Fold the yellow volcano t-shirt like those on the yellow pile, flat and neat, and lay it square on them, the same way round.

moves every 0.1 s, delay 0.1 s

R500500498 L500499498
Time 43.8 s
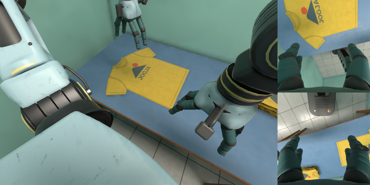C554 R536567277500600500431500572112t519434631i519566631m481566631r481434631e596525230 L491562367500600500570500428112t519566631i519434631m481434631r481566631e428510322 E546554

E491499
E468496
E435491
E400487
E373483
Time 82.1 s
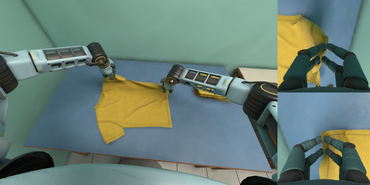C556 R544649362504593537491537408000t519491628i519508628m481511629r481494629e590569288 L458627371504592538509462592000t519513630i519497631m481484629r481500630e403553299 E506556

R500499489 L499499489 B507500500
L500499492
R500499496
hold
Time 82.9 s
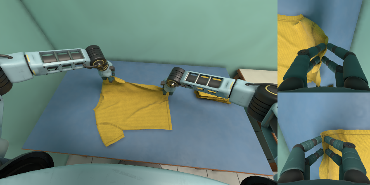C556 R544649358504593537491537408000t519491628i519508628m481511629r481494629e592569287 L458627367504593538509462592000t519513630i519497631m481484629r481500630e401553297 E506556

R500502503 L500503502
R499504506500499500500 L499506504500499500500
R499506508 L499508506
R499508511500498500500 L499510508500498500500
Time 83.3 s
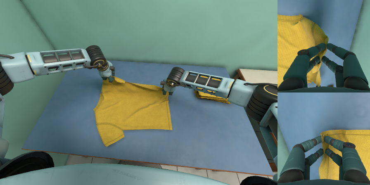C556 R544650360503593537492537407000t519491628i519508628m481511629r481494629e590570288 L457629368503593537508462592000t519513630i519497631m481484629r481500630e402554298 E506556

R499509512501498500500 L498512509
R499509513501498500500 L498513510501498500500
R499510514501498500500 L498514511501498500500
R499511515500498500500 L498515512501497500500
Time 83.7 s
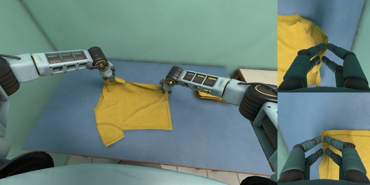C556 R543653364503593537494537407000t519491628i519508628m481511629r481494629e586572289 L457633371503593537507462592000t519513630i519497631m481484629r481500630e405556299 E506556

R498511516500498500500 L497515512
R498511516501497500500 L497516512500498500500
R498511515 L498515512500498500500
R499510514501498500500 L498514511500498500500
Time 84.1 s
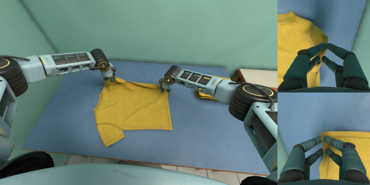C556 R543657370502593537496537407000t519491628i519508628m481511629r481494629e579574291 L456639376502593537504462593000t519513630i519497631m481484629r481500630e408559301 E506556

R499509514501498500500 L498513510501498500500
R499508513 L498511509501498500500
R499508510501498500500 L499511508
R499507508 L499508507500498500500
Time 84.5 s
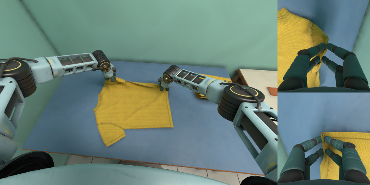C556 R542661375501593537498537407000t519491628i519508628m481511629r481494629e572577292 L455643379501593537502462593000t519513630i519497631m481484629r481500630e412562302 E506556

R499505506 L499506505
L500504502
hold
L500500499
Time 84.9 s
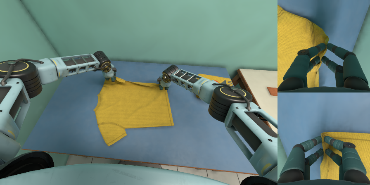C556 R542662377500593537499537407000t519491628i519508628m481511629r481494629e567578292 L455646381501593537500463593000t519513630i519497631m481484629r481500630e414563303 E506556

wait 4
R501498498
Re500502501 L501498499e502501502
Re504504502 Le500503501
Re507506502 Le499506501
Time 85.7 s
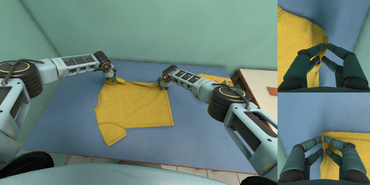C556 R542662377500593538499538407000t519491628i519508628m481511629r481494629e568578292 L455646381501593537500463593000t519513630i519497631m481484629r481500630e414563303 E506556

R500498499500499500500e510508503 Le497510500
Re512510503 L500498499e496512500
Re513512503 Le495514500
Re513514502 Le495515500
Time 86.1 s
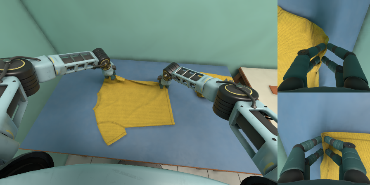C556 R542656377500593538500538407000t519491628i519508628m481511629r481494629e573575293 L455639381501593537501463593000t519513630i519497631m481484629r481500630e412560303 E506556

Re512514502 Le496515500
Re511515502 Le496516500
Re509515502 Le497516500
Re508514501 Le497516500
